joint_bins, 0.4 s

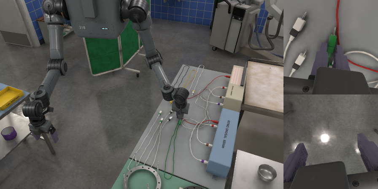R joints 29 -5 -10 67 3 -96 8, 585 -149 101, 0 0 -100, 0 -100 0, 94. L joints -13 11 26 94 45 -101 100, 231 525 19, -22 3 -98, 16 99 0, 15. Torso joints 591. Base. Camera 1196 503 996, -75 -17 -65, -19 98 -3

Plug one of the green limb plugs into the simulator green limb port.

128 128 128 128 128 128 128 255 125 130 126 134 126 124 125 1 128 128 128 128
